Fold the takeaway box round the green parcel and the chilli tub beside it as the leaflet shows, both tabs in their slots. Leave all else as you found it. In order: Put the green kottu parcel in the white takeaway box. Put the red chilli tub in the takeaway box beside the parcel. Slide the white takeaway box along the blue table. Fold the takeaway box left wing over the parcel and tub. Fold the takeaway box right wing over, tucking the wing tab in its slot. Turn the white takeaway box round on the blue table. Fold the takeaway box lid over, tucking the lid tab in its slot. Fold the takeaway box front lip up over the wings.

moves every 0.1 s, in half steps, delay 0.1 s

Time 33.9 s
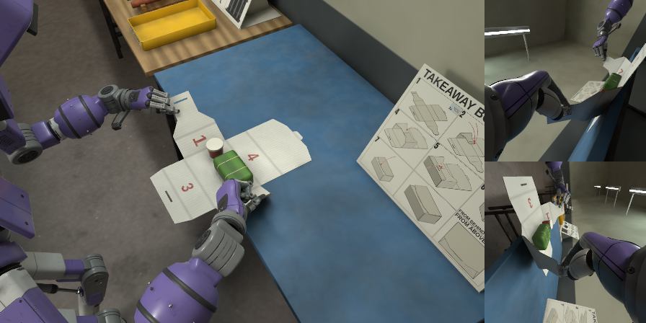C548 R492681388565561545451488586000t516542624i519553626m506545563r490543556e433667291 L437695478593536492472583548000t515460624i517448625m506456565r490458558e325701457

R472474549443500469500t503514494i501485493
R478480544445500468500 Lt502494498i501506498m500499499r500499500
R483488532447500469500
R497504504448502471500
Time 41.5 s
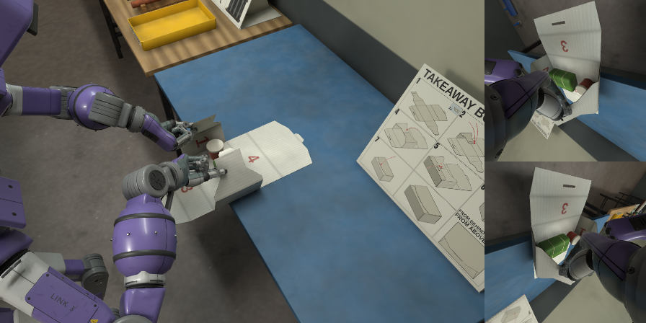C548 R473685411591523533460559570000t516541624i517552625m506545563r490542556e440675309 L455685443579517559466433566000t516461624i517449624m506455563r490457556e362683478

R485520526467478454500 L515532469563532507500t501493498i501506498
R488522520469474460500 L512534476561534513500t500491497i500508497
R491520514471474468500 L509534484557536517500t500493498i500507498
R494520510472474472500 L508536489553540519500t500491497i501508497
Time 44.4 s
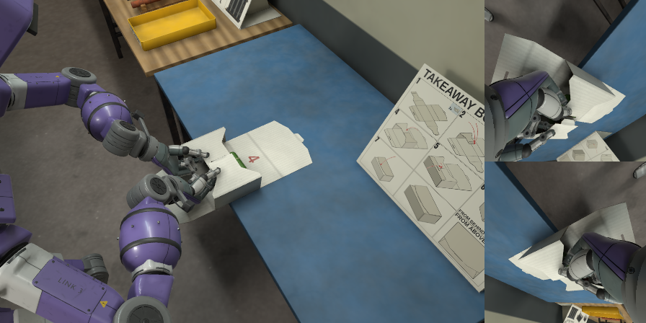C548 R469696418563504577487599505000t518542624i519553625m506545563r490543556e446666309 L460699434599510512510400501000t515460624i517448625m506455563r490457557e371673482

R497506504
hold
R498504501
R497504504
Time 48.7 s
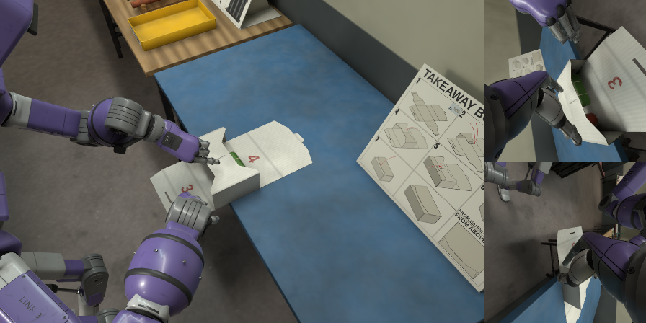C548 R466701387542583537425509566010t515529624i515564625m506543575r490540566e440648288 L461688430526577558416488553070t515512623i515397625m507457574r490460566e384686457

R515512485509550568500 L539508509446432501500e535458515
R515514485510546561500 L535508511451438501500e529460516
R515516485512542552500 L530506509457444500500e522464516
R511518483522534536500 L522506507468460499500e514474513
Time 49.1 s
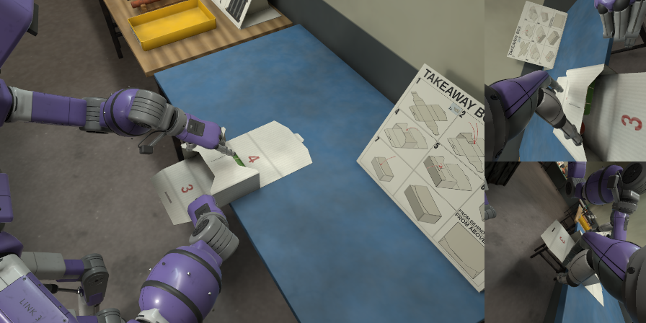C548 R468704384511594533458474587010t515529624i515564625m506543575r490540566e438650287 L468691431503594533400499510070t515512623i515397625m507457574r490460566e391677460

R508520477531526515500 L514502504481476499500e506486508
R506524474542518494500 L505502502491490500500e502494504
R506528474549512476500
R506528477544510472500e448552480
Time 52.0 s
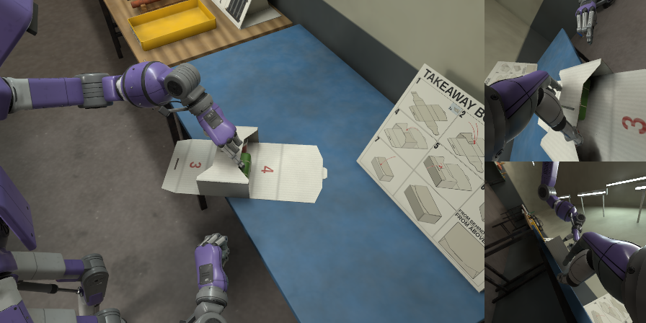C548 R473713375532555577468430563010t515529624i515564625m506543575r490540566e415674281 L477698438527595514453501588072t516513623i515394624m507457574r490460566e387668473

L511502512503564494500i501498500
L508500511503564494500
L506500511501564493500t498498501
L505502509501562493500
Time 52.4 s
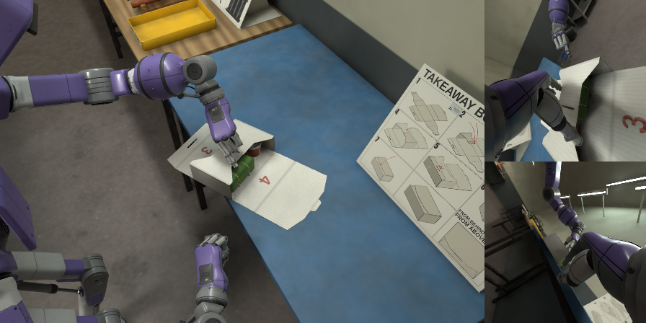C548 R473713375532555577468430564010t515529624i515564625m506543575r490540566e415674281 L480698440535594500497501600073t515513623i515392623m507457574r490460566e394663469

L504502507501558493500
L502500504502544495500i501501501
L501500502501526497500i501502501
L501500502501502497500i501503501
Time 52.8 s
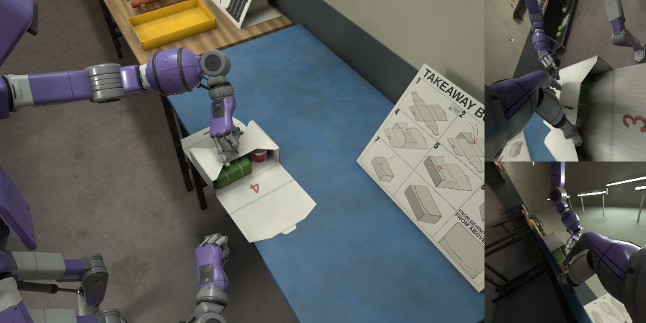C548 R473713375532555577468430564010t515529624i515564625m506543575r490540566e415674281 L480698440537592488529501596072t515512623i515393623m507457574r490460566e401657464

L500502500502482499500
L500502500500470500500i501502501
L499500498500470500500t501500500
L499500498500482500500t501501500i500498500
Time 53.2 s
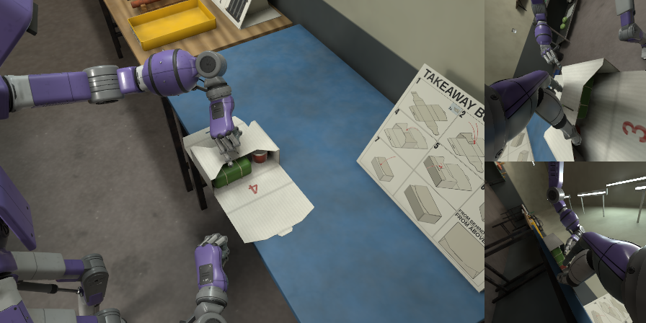C548 R473713375532555577468430563010t515529624i515564625m506543575r490540566e415674281 L480698440539592495512500599069t514511623i516397625m507457574r490460566e396662467

Li499498499
hold
hold
R511502503505504497500e492520511
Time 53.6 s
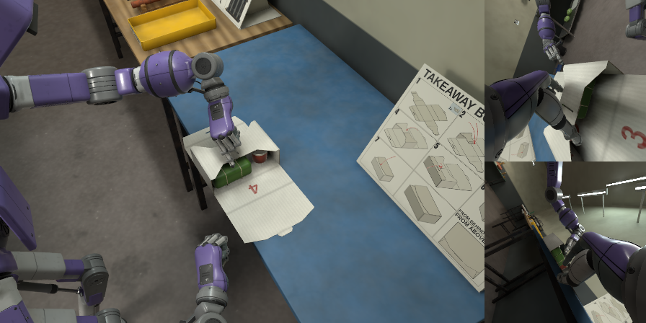C548 R473713375532555577468430563010t515529624i515564625m506543575r490540566e415674281 L480698440539592496510500600070t515512623i515398625m507457574r490460566e396662468

R525502505510508493500e486542525
R539504513511508492500e489556542
R546504523511510492500e495558555
R539496527508508494500e501542549
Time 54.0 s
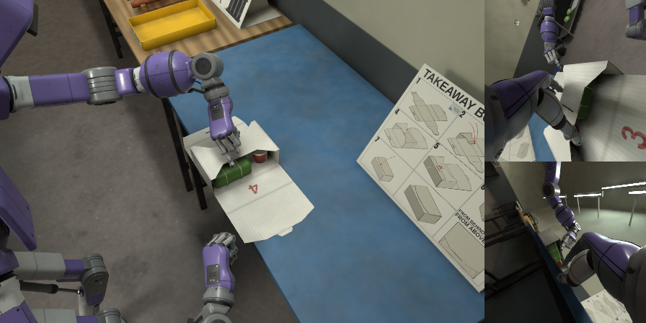C548 R481713378540547579468426560010t515529624i515564625m506543575r490540566e413685290 L480698440539592496510500600070t515512623i515398625m507457574r490460566e396663468

R528486523e505524536
R519478515e506512520
R515474508e505508513
R523474506e509508518
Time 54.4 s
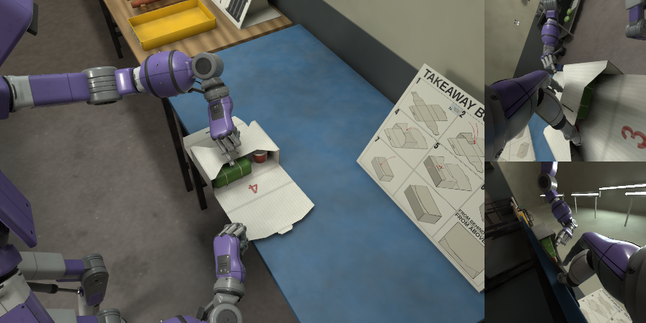C548 R485709381541545579468426559010t515529624i515564625m506543575r490540566e414689295 L480698440539592496510500600070t515512623i515398625m507457574r490460566e396662468

R536478508e520510528
R547482511e531508538
R555484514e541500539
R556480516502500499500e547492536
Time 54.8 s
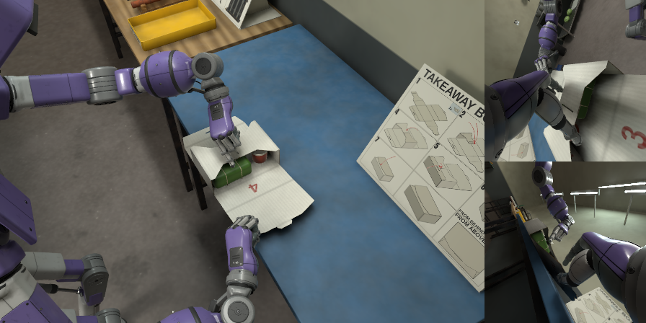C548 R495705384541545579468426559010t515529624i515564625m506543575r490540566e420690302 L480698440539592496510500600070t515512623i515398625m507457574r490460566e396662468

R551476518503502501500e542488532
R540468515508504502500e528492526
R528462510515506503500e513500520
R520460503520508503500e501508515
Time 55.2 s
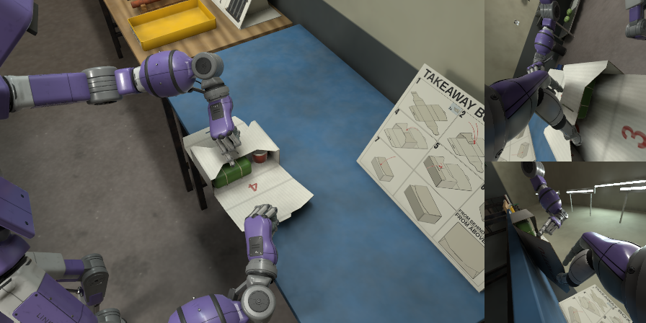C548 R504698387542540581470422555010t515529624i515564625m506543575r490540566e426688309 L480698440539592496510500600070t515512623i515398625m507457574r490460566e396662468

R514464497519506506500e495512516
R511476494514504504500e495512516
R506488494508502502500e496510514
R503496496
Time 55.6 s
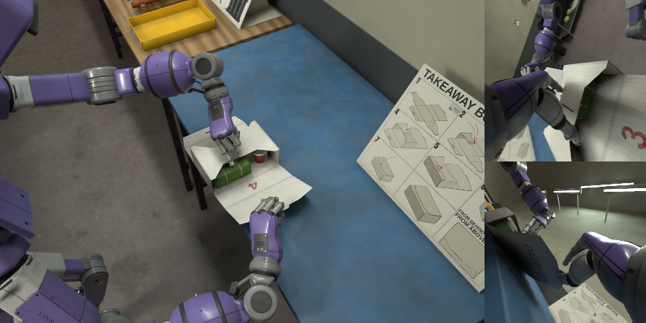C548 R506692386544533583474416547010t515529625i515564625m506543575r490540566e426691312 L480698440539592496510500600070t515512623i515398625m507457574r490460566e396662468

hold
hold
Rt500501500i500498501
Ri500496501
Ri501495500
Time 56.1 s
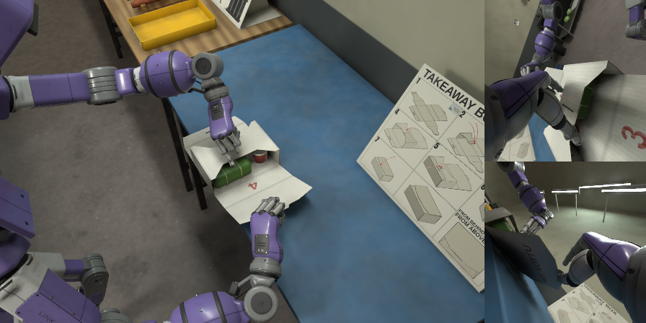C548 R506692386544533584474415547010t515529625i515564626m506543575r490540566e426691312 L480698440539592496510500600070t515512623i515398625m507457574r490460566e396662468

Ri501492500
Ri501493500
Ri501493500
Rt500504499i500496498
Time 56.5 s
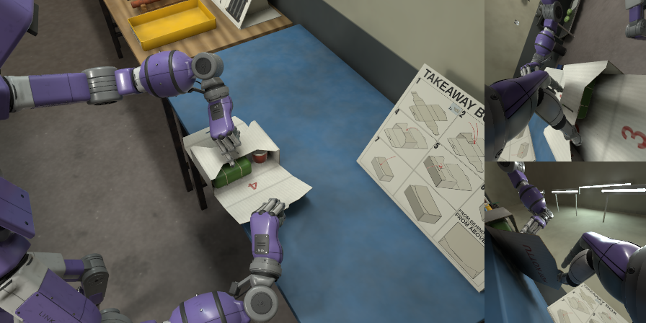C548 R506692386544533584474415547006t515529625i516555626m506543575r490540566e426691312 L480698440539592496510500600070t515512623i515398625m507457574r490460566e396662468

Rt500509498i501493497m500500498r500500499
Rt501514496i502490495m500500497r500500497
Rt501514495i502489495m500500497
Rt501511496m500500497r500500497
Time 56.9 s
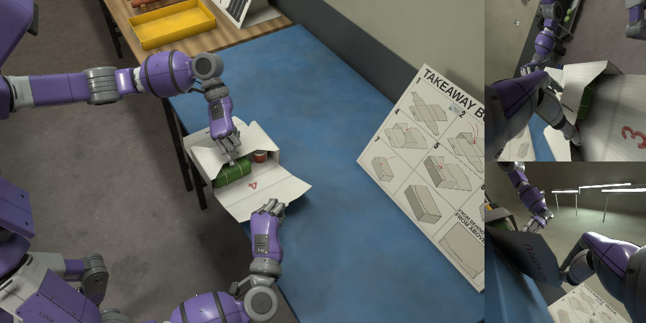C548 R506693386544533584474415547000t515536623i518548623m506544572r490540564e426691312 L480698440539592496510500600070t515512623i515398625m507457574r490460566e396662468

Ri502491496m500500497r500500497
Rm500500497
Rt501511497i501490496m500500497r500500497
Rm500500497
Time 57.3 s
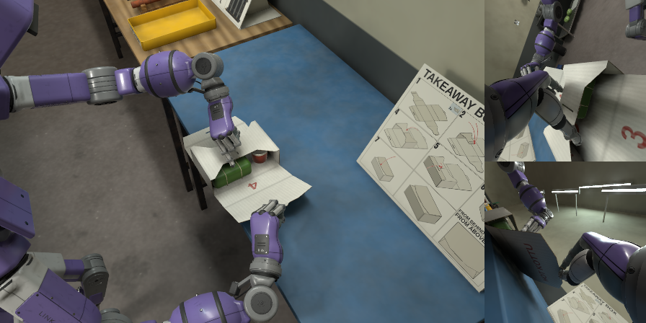C548 R506692386544533584474415547000t516536623i519548623m506544568r490540561e426691312 L480698440539592496510500600070t515512623i515398625m507457574r490460566e396662468

Ri501489496m500500497r500501497
hold
Rt501513496i502489495m500500497r500501498
R501498502493500495500
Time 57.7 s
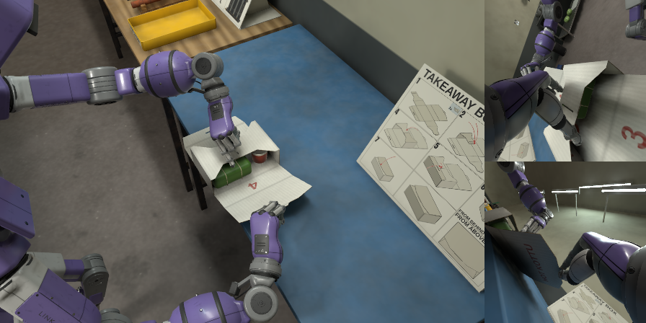C548 R506692386544533584474415547000t515536623i517547624m506544565r490541557e426691312 L480698440539592496510500600070t515512623i515398625m507457574r490460566e396662468

R499496503481500490500
R497492506466500482500i502488495m500501499r500502499
R494490510453500475500
R492490511446500470500
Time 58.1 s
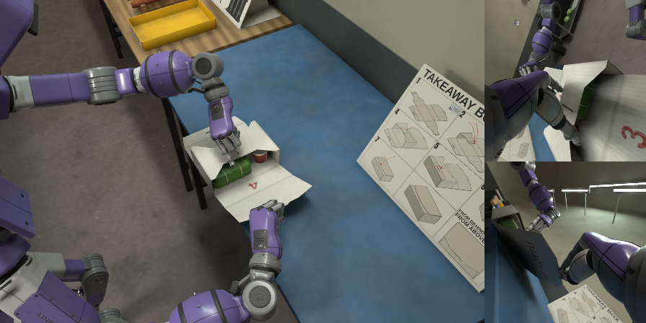C548 R506692387548543577467428561000t515536624i520547624m506544563r490543556e428686306 L480698440539592496510500600070t515512623i515398625m507457574r490460566e396662468

R490490512443500469500e525436446
R491492514443500469500e533428451
R492494511440500468500t502513495i498488494e535428463
R494498510440500468500
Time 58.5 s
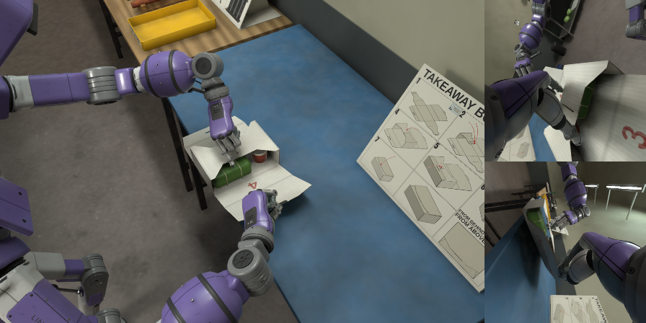C548 R505691389560558555455469583000t516536624i521547624m506545562r490543556e434672296 L480698440539592496510500600070t515512623i515398625m507457574r490460566e396663468

R494500510440500468500
R495502507441500470500
R495504507441500470500
R497506506442500467500
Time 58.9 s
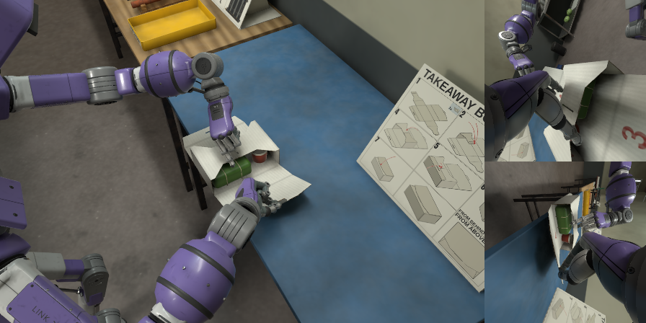C548 R504691390574561528453518586000t516536623i518547624m506545562r490543556e441664298 L480698440539592496510500600070t515512623i515398625m507457574r490460566e396662468

R497508506443500469500
R498510505441500470500
R500512504440500468500
R499514503443500469500
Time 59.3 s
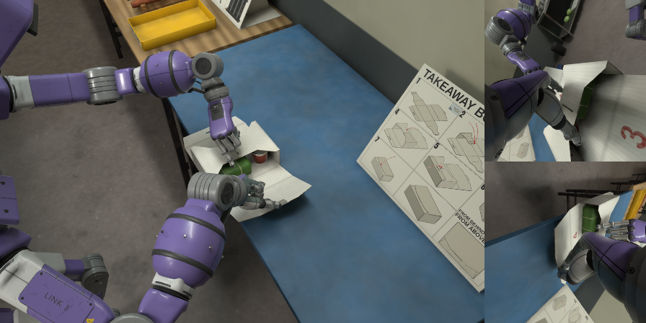C548 R504693390588548504462563568000t518536624i518547624m506545562r490543556e447664308 L480698440539592496510500600070t515512623i515398625m507457574r490460566e396662468

R498512501448502471500
R500510500459502479500
R500508500472502486500t498511497i501492497 Li500496499
R500504500487500493500t499504499i501497499 L500496500500492500500
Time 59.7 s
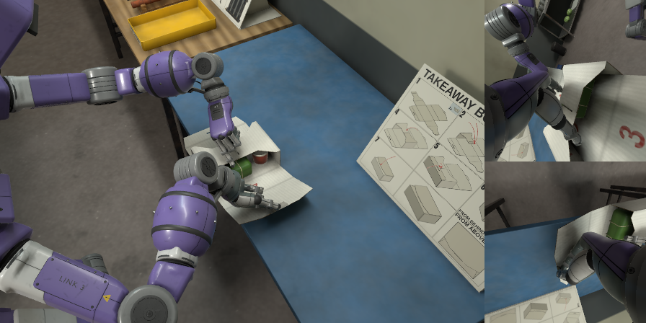C548 R504695390595530490477587543000t520535624i518546624m506545562r490543556e449665317 L480698440539592496510500600070t515512623i515397625m507457574r490460566e396662468

Rt499500500i500501500 L500490500500484500500i500497499
Rt499500499i500502500 L498474501502476499500i500499500e483498523
R498498501t499502499i500500499 L493460504501474497500t501498501i500503501
R492494502t499501499i500501500 L472458515504486491500t501492501i500508502
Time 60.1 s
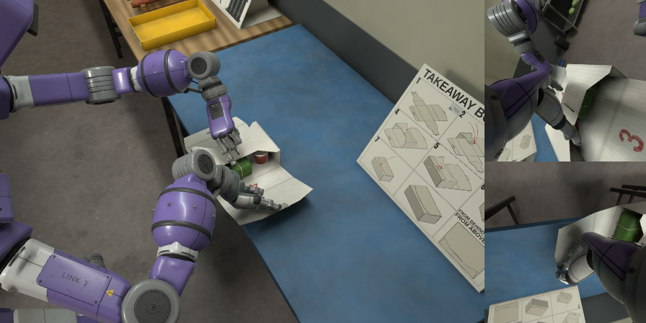C548 R504695390596527490479589540000t520533624i518548624m506545562r490543556e449665317 L480694440539592502497499600071t515512623i515394624m507457574r490460566e392663472

R485488501t499498500i499503500 L449462532508504485500t500488501i500509501
R473480496t498491500i498515501m500499505r500498504 L420476554514522475500t500489501i500508501
R461474496t497486501i498521502m500499506r500497506 L398488568517536468500i500505500
R450472504505494504500t497483500i499523501m500499504r500498508 L387500574521542466500t500505499
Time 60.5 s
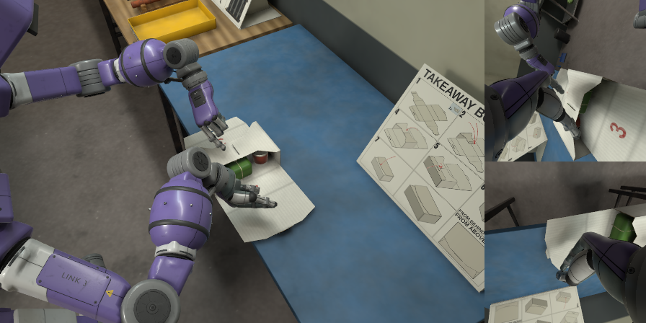C548 R500692389596528490479589540007t518528624i516557624m507544566r490542558e449664316 L467687449553585506502492600053t515499626i515405625m507457574r490460566e374666485

R446474513511486508500t497482500i499521500m500500506 L389508573521540464500t499500500i500509501m500500498r500500498
R446482531521474514500t498482500i499519500r500500504 L397534562521528464500t500500499i500502500m499500500r500500501
R448490548531464520500t499484500i499516500m500500505 L407560552520514462500t500499499m500500501r500500501e341502526
R448496559536456524500t500491500i500510500 L428588539521500459500t500500499r500500501e348500508
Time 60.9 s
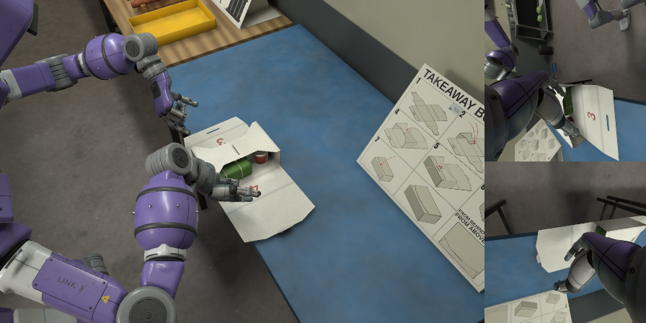C548 R488687395593535507466582546043t515506624i515585625m507543572r490540565e448664312 L445691462574567504520473594051t515499625i515410626m506457573r490460566e343667493

R449498566539452527500t500498500 L445604529520494457500i500501500e370502494
R453498566539452527500 L471590518516494466500t500492501i500509501m500500498r500500498
R458500561538454525500t500502500 L490568512512496476500t500499500i500501500m499500500r500500499
R466504552533464519500 L500538504509498486500i500496500
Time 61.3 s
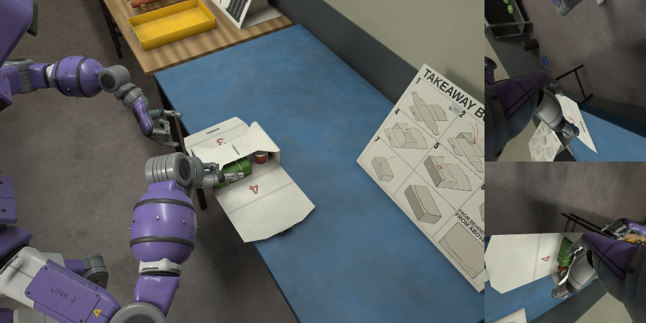C548 R477687410576544547436559549051t515501624i515591625m507543574r490540566e445665307 L436709468589543514507456590046t515496625i515414626m506456573r490460565e324669491

R474508541524472515500 L501518502t500502499m500500501r500500501
R485508524514484509500
R494508510
R498506501503498501500
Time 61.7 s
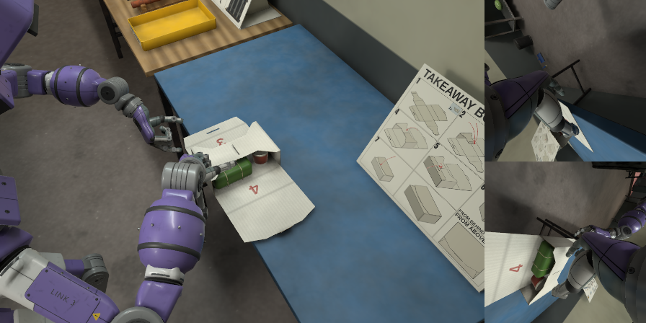C548 R471688417563543565423546544050t515502624i515592625m507543574r490540566e444668308 L437712469591539515505454588050t515498624i515408626m506457574r490460566e324670490

R500502500
hold
hold
R500504500 L505500502
R501508497 L514500504
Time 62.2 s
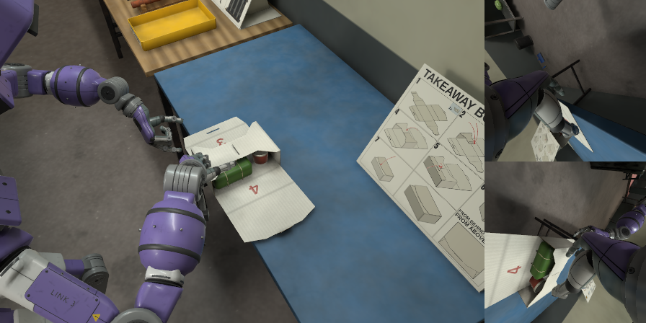C548 R471689418562542566423545544050t515502624i515592625m507543574r490540566e444668307 L437712469591539515505454588050t515498624i515408626m506457574r490460566e324670490

R503510496 L524498510
R503512496 L530494514
L526484511
R502504499 L516472509
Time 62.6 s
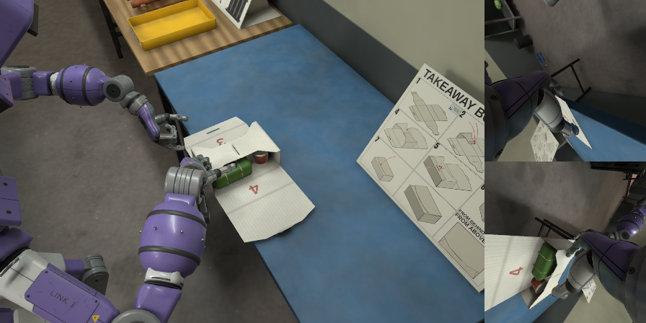C548 R471691417562542566423545544050t515502624i514591625m507543574r490540566e443668307 L442711471591539515505454588050t515498624i515408626m506457574r490460566e329672490

L510456506
L506444503
L508436494i499501499
R500502500i502501500 L514434484
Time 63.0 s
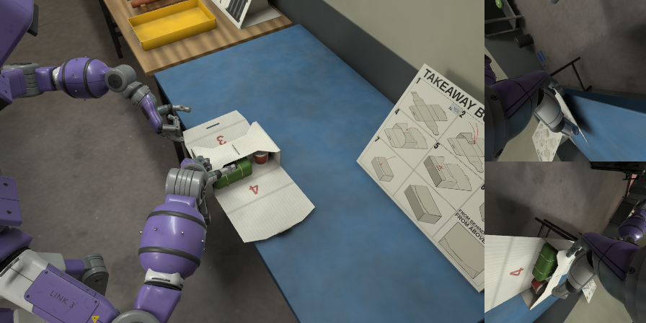C548 R472691417562542566423545544050t515502624i514591625m507543574r490540566e443668307 L444701472591539516505454588051t515498624i516407626m506457574r490460566e331669492

L520438469
L525446457i499501500
Ri502502501 L527458452
L529466448
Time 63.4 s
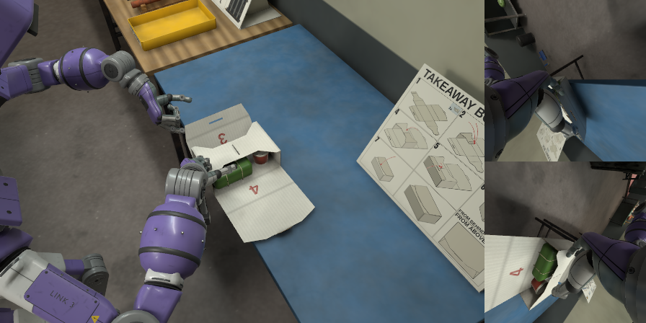C548 R472691417562542566423545544050t515502624i514591625m507543574r490540566e443668307 L448689465591539516505453588050t515498624i515409625m506457574r490460566e339669492

L526480450501502502500
L525488453502502504500
L520498460503500505500
Ri503502499 L515504465503500505500
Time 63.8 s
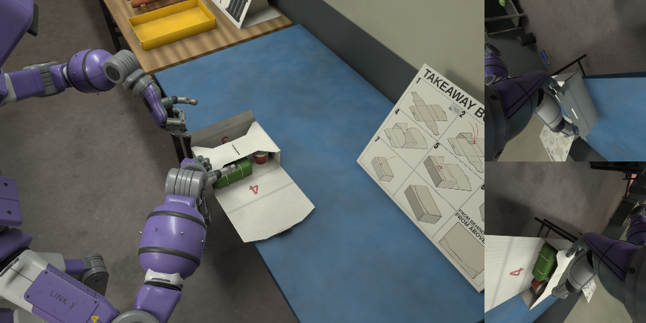C548 R472691417562542566423545544050t515502624i514591626m507543574r490540566e443668307 L454685455590541515506452588050t515498624i515410625m506457574r490460566e349672490

Ri503503499 L512510471504500507500i500498500
R501502497 L508514477504500507500i500496500
R502496490 L505518484504500507500i500494500
R501490477i501505500 L502520487504500507500i500492500
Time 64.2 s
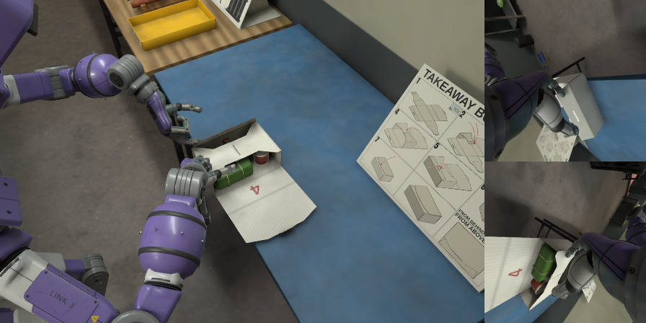C548 R472691417562542566423545544050t515502624i516591625m507543574r490540566e443668306 L456686449588544517508450586048t515498624i514414626m506457574r490460566e354673488

R504492448497498499500 L502518492i501490499
R507498419497496499500i499500500 L500514496502500504500i501490499
R513510393497496499500i498497500 Li502491499
R519522383497494499500 Li502491499
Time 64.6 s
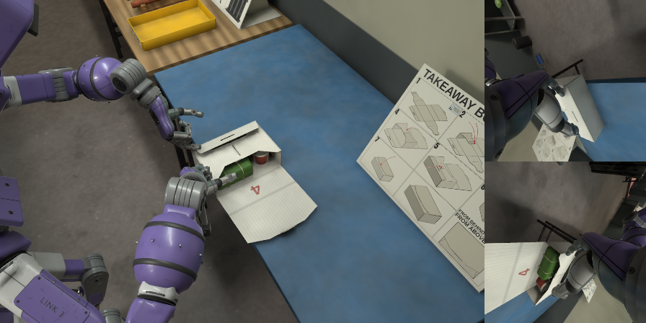C548 R473690403562543566422546542052t515502624i516594625m507543574r490540566e438661292 L456689448587546518510449586049t515498624i514411626m506457574r490460566e356674487

R529540389499496498500
R539556402502500499500 Li501492499
R548570411504502498500 Li501492499
R550572424505502497500
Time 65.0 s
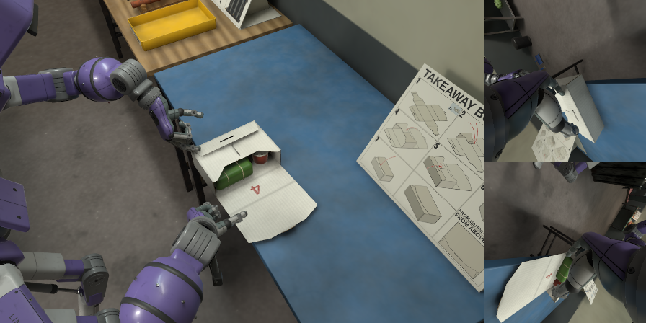C548 R480699381561542567422547541051t515502624i515592625m507543574r490540566e429654280 L456689448587546518510449586050t515498624i515408626m506457574r490460566e356674487

R540558443505502497500e487506493
R526538464504502498500
R512518484
R502508495
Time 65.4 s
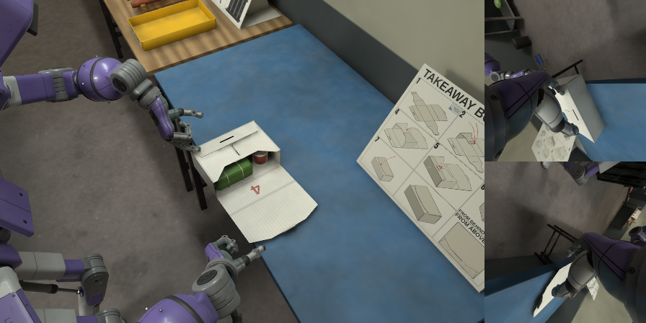C548 R487710370562539568423546544051t515502624i515592625m507543574r490540566e427656279 L456689448587546518510449585051t515498624i515407626m506457574r490460566e356674487

Li501495498
hold
R503500501
R509500504
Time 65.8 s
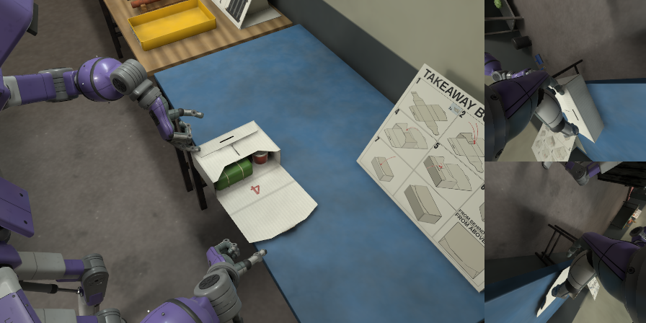C548 R487710370562539568423546544051t515502624i515592625m507543574r490540566e427656279 L456689448587546518510449585051t515498624i515407624m506457574r490460566e356674487

R517498507500498500500 Li500496500
R530496509500496500500
R538490512500494500500 Li500497500
R534476513500494500500
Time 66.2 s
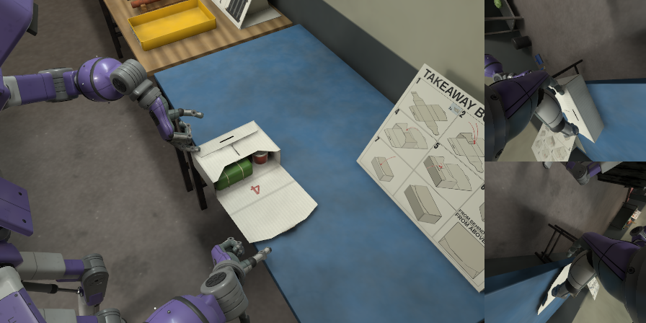C548 R492710371561539569422546542051t515502624i515592625m507543574r490540566e430660283 L456689448587546518510449585051t515498624i515407625m506457574r490460566e356674487

R524460515 Li501497500
R513444520
R503432528
R494424535
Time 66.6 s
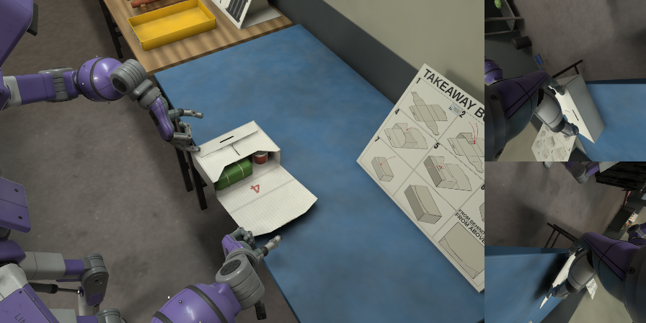C548 R496700375559539570421546541051t515502624i515592625m507543574r490540566e434658285 L456689448587546518510449585051t515498624i515407625m506457574r490460566e356674487

R482424539e515474503 Li501497500
R473428548
R468434555i500499500
R462444565
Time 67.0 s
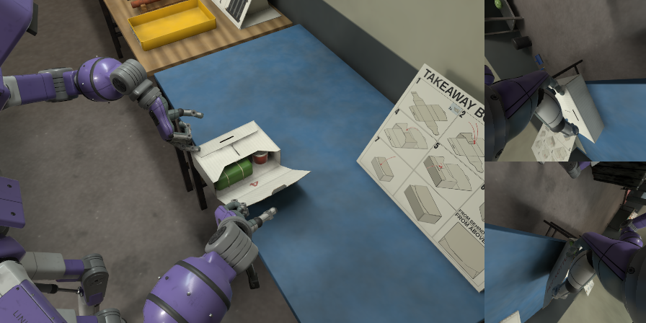C548 R492684384560539570421546541050t515502624i515592625m507543574r490540566e437654287 L456689448587546518510449586051t515498624i515408626m506457574r490460566e356674487

R459454572 Li500498500
R457468573498500501500
R456480575i500501500
R459494572496500500500
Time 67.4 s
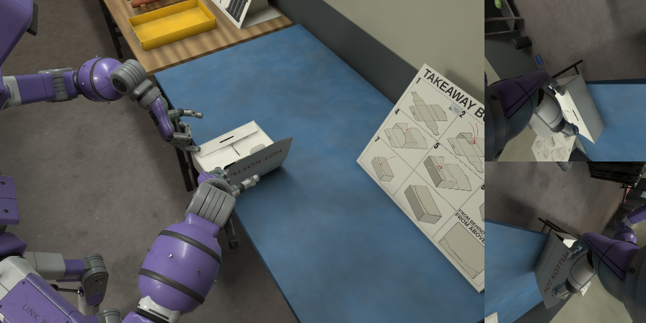C548 R483675399560540570421547540050t515502624i515591625m507543574r490540566e443656295 L456689448587547518510449586051t515498624i515408626m506457574r490460566e356674487

R461504571496500500500e528510553 Li501498499
R462516565493498499500
R467524556493498499500
R473532546494500501500i499502500 L498504505
